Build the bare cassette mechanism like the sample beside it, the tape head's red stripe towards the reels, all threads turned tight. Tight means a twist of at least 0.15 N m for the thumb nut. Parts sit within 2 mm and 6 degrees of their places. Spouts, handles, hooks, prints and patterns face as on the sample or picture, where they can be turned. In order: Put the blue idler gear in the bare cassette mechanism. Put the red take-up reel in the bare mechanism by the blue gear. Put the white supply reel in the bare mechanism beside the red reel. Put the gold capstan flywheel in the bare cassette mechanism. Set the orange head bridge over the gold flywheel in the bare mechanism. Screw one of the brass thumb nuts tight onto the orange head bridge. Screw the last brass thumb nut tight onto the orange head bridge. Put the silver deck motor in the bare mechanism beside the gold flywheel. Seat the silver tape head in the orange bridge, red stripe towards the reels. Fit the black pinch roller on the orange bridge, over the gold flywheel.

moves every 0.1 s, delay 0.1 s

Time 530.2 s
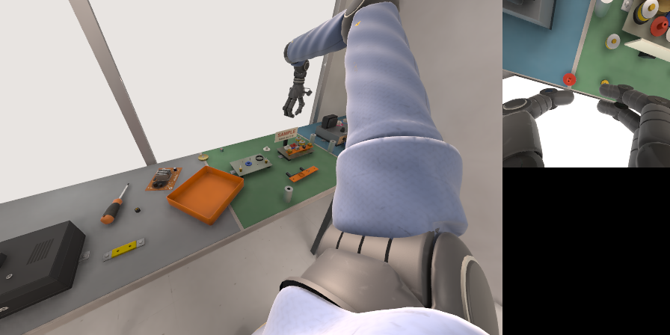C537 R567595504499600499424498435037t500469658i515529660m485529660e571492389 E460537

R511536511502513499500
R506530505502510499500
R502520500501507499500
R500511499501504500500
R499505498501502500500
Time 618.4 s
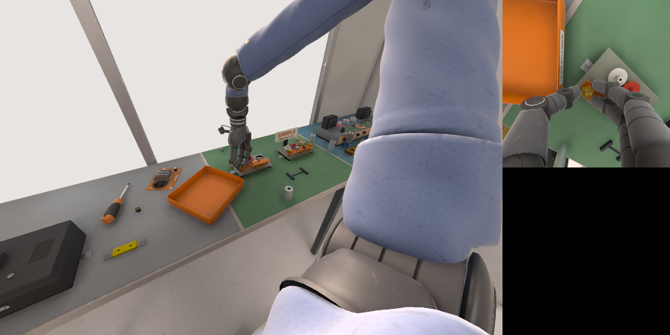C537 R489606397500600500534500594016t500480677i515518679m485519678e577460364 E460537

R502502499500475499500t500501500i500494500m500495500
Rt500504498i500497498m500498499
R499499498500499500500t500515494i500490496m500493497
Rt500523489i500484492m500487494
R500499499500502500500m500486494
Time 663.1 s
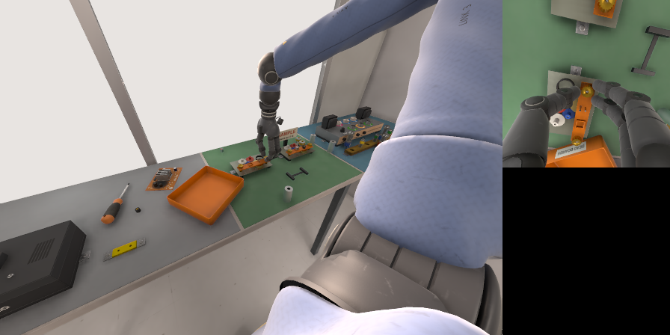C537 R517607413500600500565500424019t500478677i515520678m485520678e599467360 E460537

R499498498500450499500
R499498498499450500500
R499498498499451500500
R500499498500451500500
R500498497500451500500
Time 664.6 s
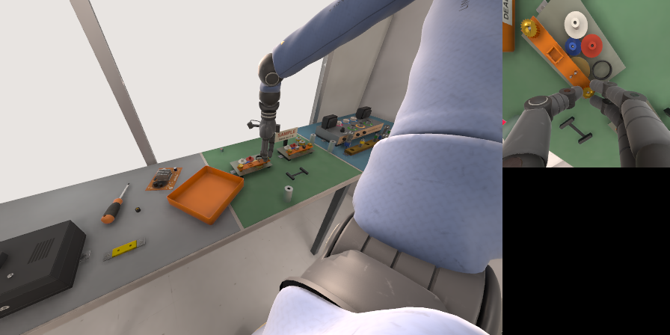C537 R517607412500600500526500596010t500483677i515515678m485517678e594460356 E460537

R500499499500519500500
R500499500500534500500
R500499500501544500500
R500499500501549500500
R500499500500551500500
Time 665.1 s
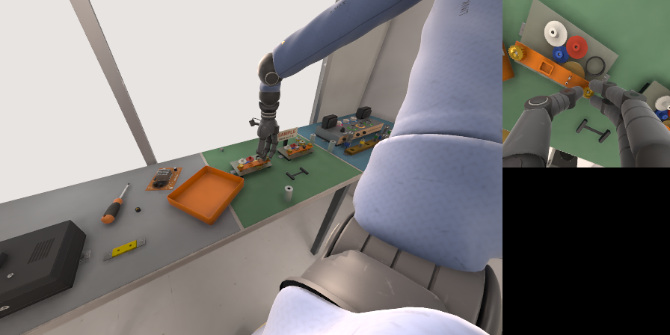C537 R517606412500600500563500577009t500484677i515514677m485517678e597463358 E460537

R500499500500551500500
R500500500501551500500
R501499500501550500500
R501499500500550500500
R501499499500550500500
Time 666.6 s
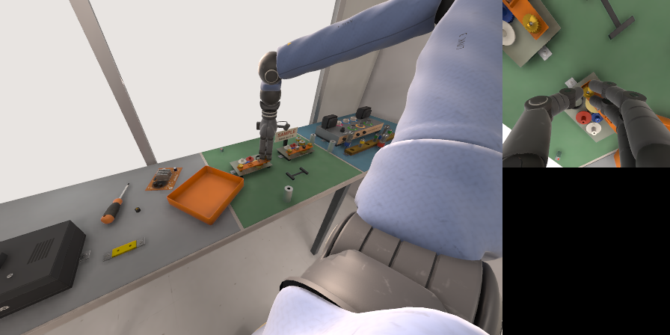C537 R518606413500600501469501405009t500484677i515514678m485517678e609481365 E460537

R501500497500550500500e507516507
R500499497500549500500
R500499497500549500500
R500499497501549500500
R499499497501548500500i500499500
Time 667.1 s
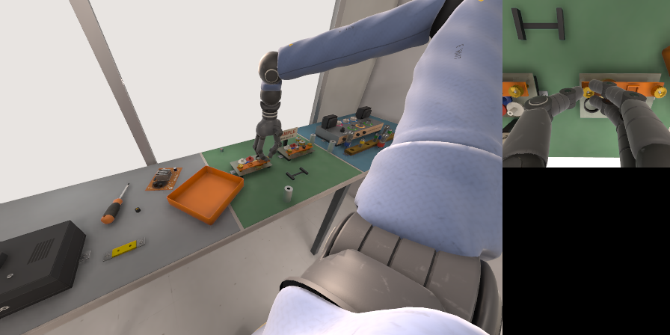C537 R518607413500600500406500467009t500484677i515514678m485517678e612487367 E460537

R500499498500548500500
R499500498500548500500
R499499498501548500500
R499499498501547500500
R499499498501547501500
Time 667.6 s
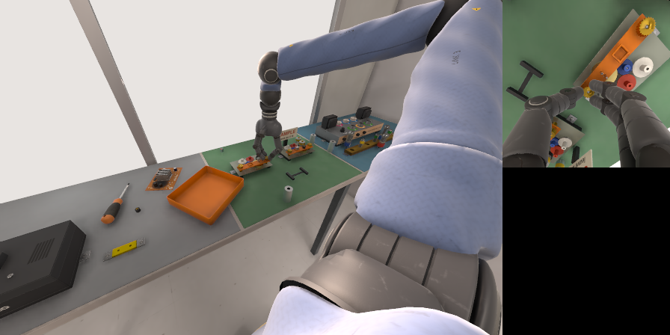C537 R518607412500600500415500552009t500484677i515514678m485517678e613491369 E460537

R499499499501547501500t500503499m500497499
R499500499500544500500t500501500i500499500m500499500e497494499
R499500499500537500500t500499500i500501500m500501500
R499499499500521500500t500498500i500503500m500503500
R500500499500507500500t500497500i500504500m500504500
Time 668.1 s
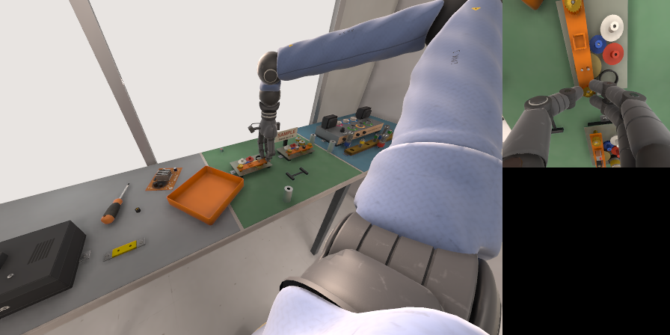C537 R518607412500600500479500598010t500483677i515514678m485517678e613490369 E460537

R501499499t500496500i500505500m500504500
Ri500504500m500502500
R500498498501496500500i500503501m500499500
R500497498500482500500m500499500
R500497499500468500500i500501500
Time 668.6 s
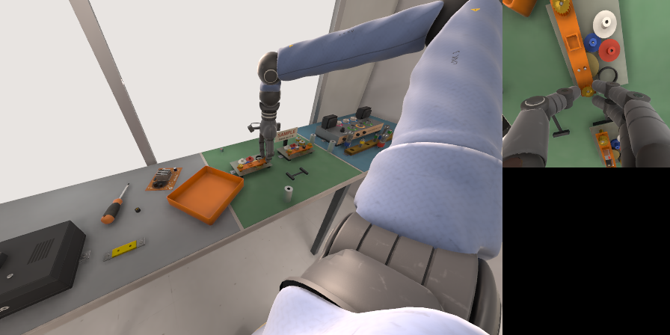C537 R518607412500600500483500599019t500479677i515519678m485521678e613491369 E460537

R500497500500459500500
R501498499500454500500
R501498499500453500500
R501498499500453499500
R500498500500452499500
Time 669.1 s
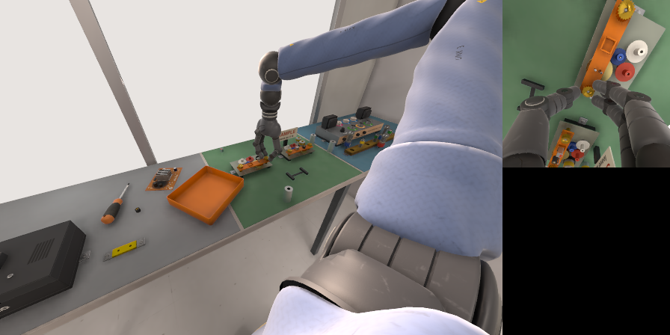C537 R518607412500600500421500561019t500479677i515520678m485521678e613487367 E460537

R500498500499451500500
R501498500499451500500
R500498500500451500500
R500498500500451500500
R499499499500450500500
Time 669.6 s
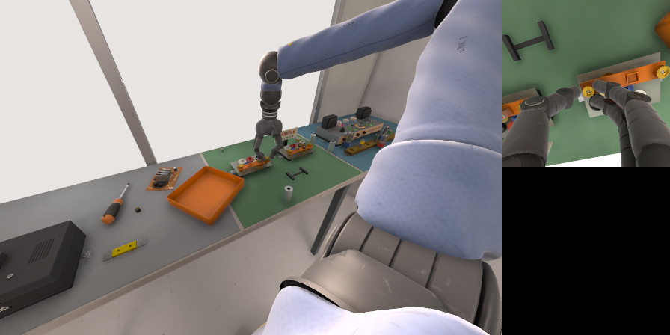C537 R518606413500600500403500476019t500479677i515520678m485521678e610482365 E460537

R499499499500450500500
R499498500500451499500
R499498500500451499500
R499498499500450500500
R499498499500450500500
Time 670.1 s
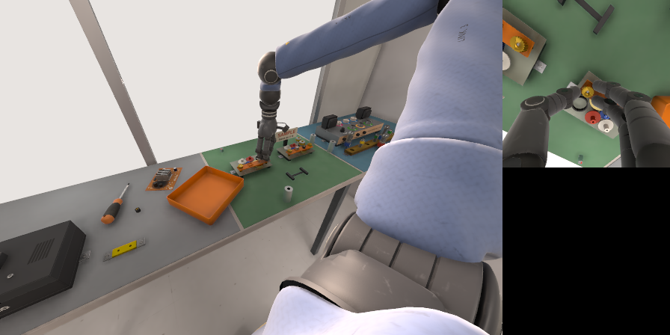C537 R518606413500600500460500408019t500479677i515520678m485521678e606476363 E460537

R499499499500451500500
R498499499500451500500
R499498498500451500500
R499498498499450500500e489488496
R498498498500450500500
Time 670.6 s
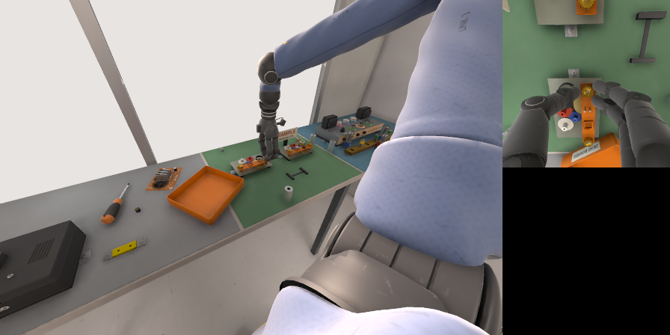C537 R518607413500600500548500412019t500479677i515520678m485521678e602470361 E460537

R499498498500451500500
R499498498500451500500
R499499498500450500500
R500499497500450500500
R500498497500451500500
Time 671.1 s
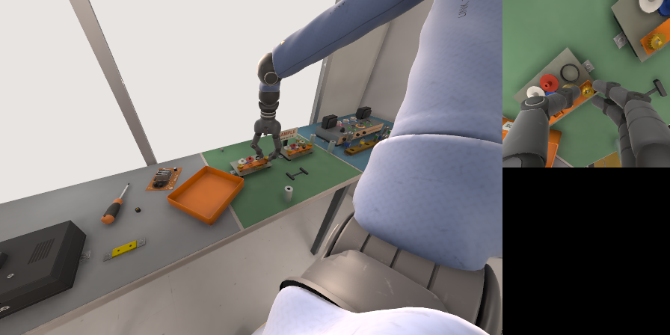C537 R517607413500600500599500486019t500479677i515520678m485521678e596463358 E460537

R500498497500451500500
R500498498500451500500
R500498498499451499500
R500498498500451499500t500506500i500496500m500495500e491494498
R500500498500455500500e513514508
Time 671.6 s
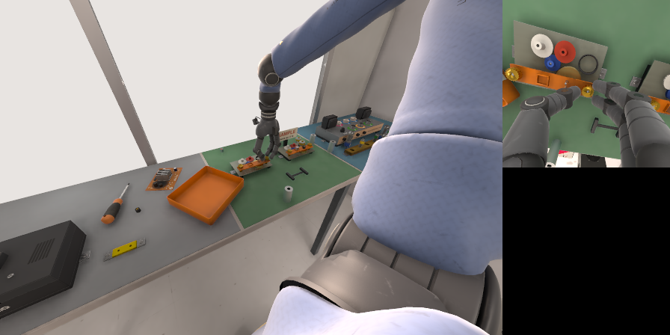C537 R517607412500600500572500570019t500479677i515520678m485521678e590457355 E460537

R502502498500463500500t500506500i500496500m500495500e524525513
R502501499499479500500t500501500i500496501m500500499
R500500499500493500500t500502499i500501500m500499500
Rt500512495i500494498m500493498
Rt500521491i500488495m500486495
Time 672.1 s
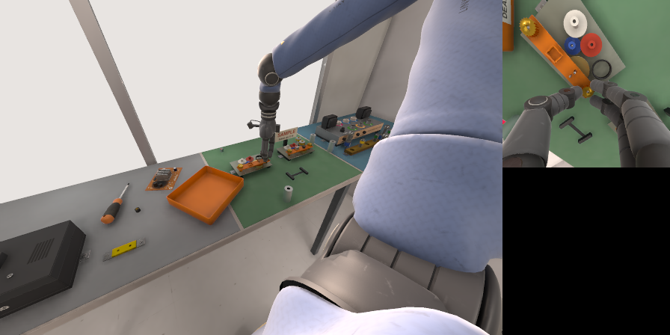C537 R517607412500600500526500596012t500482678i515516678m485517678e595462357 E460537

R500499499500504500500t500526488i500483493m500481492
R500500499500518500500t500524488m500481492
R499501500500533500500m500481492
R500503500500543500500t500514493i500488495m500485494
R500503500501548500500t500513494m500485494
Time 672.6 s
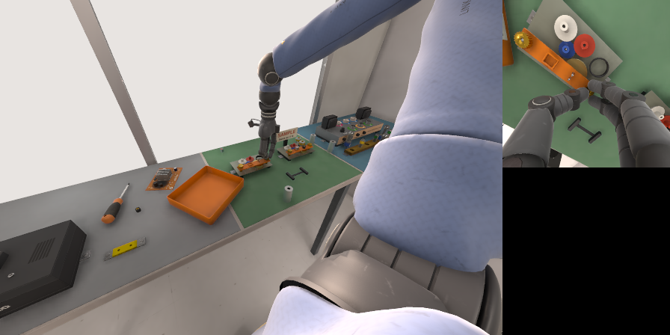C537 R517606412500600500548500588000t500493673i515512677m485514677e596463358 E460537

R500503500501550500500
R500503500501551500500t500514493i500487494m500484493
R501503500500551500500
R501503500500551500500
R501503500501551500500
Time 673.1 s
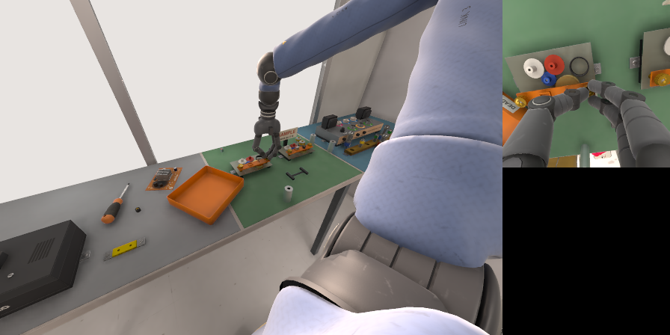C537 R517606413500600500598500517000t500493673i515512677m485514677e601469361 E460537

R501503499501550499500
R502503499500550500500
R502503499500551500500
R502503499500551500500
R502503498500551499500
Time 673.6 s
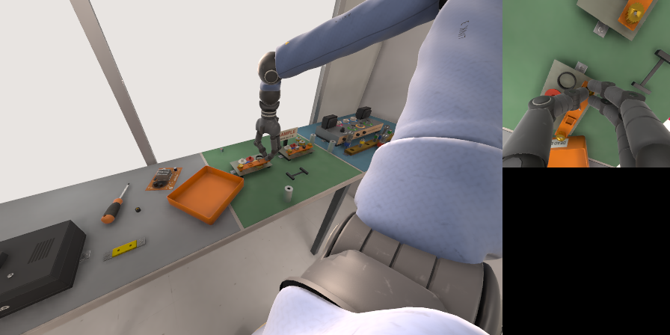C537 R517606414499600500574501433000t500493673i515512677m485514677e606475363 E460537

R502503498500551499500
R502503498500550500500e508517508
R502503497500550500500
R502503497500551500500
R501503497500551500500
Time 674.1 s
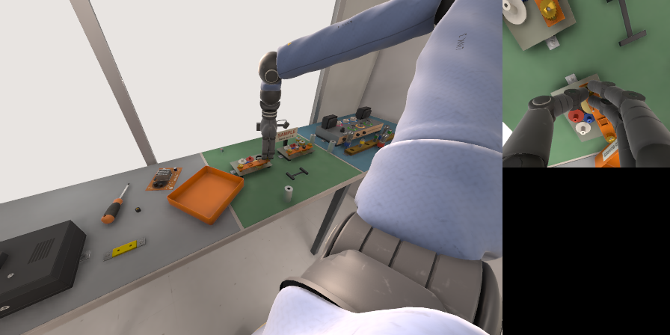C537 R518606414499600500492500400000t500493673i515511677m485514677e609482366 E460537

R501503497500550500500
R501503497500550500500
R501503497500551500500
R501503497500551500500
R500503497500551500500e506516507
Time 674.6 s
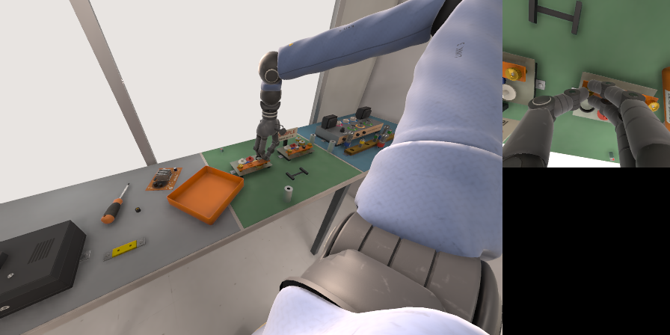C537 R518606413500600501416500445000t500493673i515511677m485514677e612486367 E460537

R500503497500551500500
R500503497500550500500e503508503
R500503497500546500500e498494498
R500503498501539500500
R500503498501524500500
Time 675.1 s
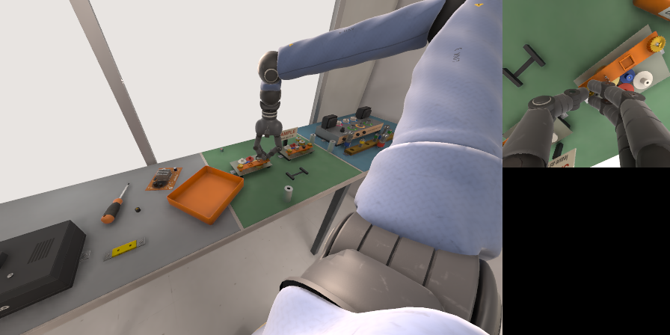C537 R518606412500600500404500529000t500493673i515511677m485514677e612488368 E460537

hold
hold
R500503500500503501500
R500503500500512501500
R500503499500521500500
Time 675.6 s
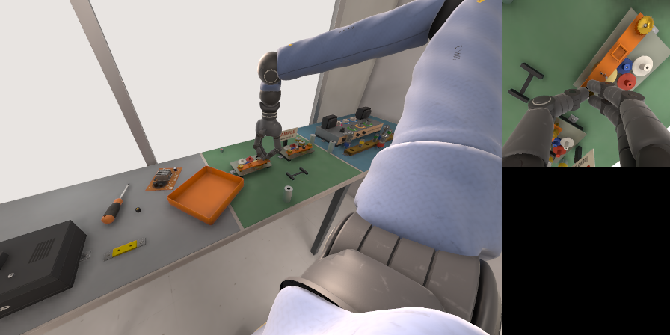C537 R518607412500600500412500547000t500493673i515510677m485515677e612488368 E460537

R500503499501525500500e499500500
R500503499501524500500e496490496
R500504500501516500500e496490496
hold
hold
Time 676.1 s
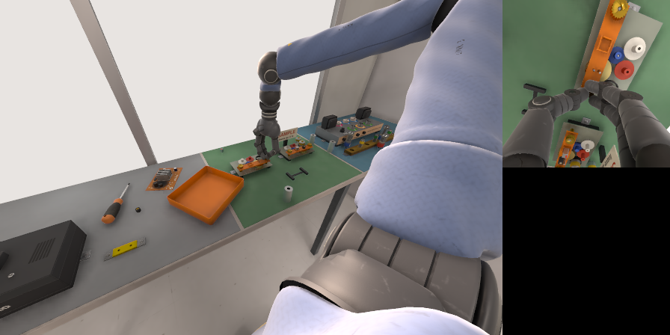C537 R518606412500600500433500574000t500494672i515506675m485515678e610484367 E460537

hold
Rt500512495i500495497m500484494
Rt500501499i500502500m500492497
Rt500489503i500511503m500502500
Rt500485504i500514503m500505500
R501503500t500483505i500517504m500506501
R501503499500502500500t500481506i500520505m500506501
